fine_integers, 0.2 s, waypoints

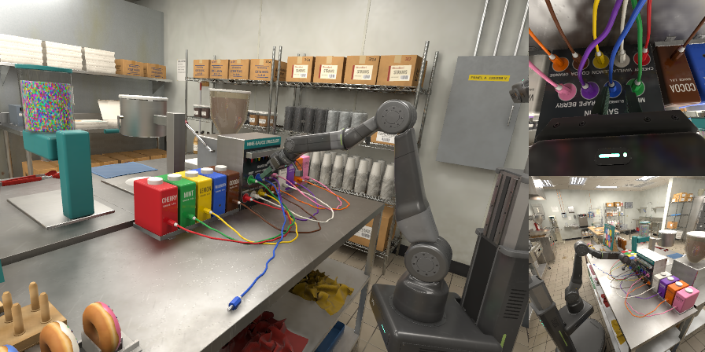R 599 -384 149, 62 -35 -70, 49 87 0, 27. Base. Camera 508 891 471, 7 -97 -25, -99 -9 7
59859,-38407,14923,5949,22910,-2523,2727,0,0,0

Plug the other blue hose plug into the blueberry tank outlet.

59230,-33655,15750,4623,23157,-1958,2727,4,-6,0
